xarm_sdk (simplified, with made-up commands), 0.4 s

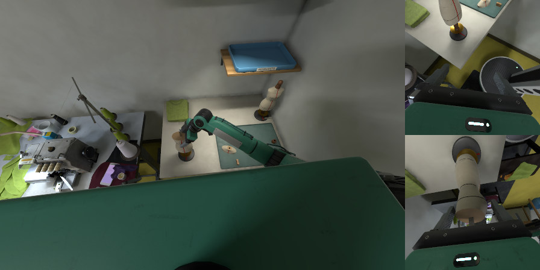R 493 51 244, 4 57 -82, -100 4 -2, 88. L 248 255 206, 39 -54 -74, -89 -42 -16, 110. Base. Camera 119 -23 915, 49 -5 -87, -12 -99 -1
right.set_servo_cartesian([493.5, 50.9, 244.3, -178.7, 34.5, -91.5])
right.set_gripper_position(678)
left.set_servo_cartesian([247.7, 254.5, 206.0, -167.6, -40.6, -72.7])
left.set_gripper_position(850)
base.move(0.0, 0.0, 0.0)

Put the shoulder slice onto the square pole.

right.set_servo_cartesian([489.7, -13.7, 251.6, -178.8, 34.6, -92.5])
left.set_servo_cartesian([247.6, 254.1, 206.1, -167.6, -40.6, -72.7])
